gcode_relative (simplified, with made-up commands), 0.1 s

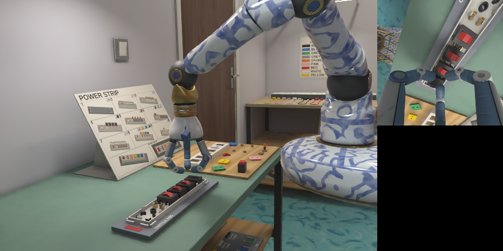R 417 291 67, 0 0 -100, 100 -2 0, 22, tips 0 -19 133, 17 9 133, -17 10 133. Base. Camera 10 1021 348, 47 -86 -19, -88 -47 -4

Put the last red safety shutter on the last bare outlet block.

G91 G1 X-0.2 Y-0.2 Z0.4
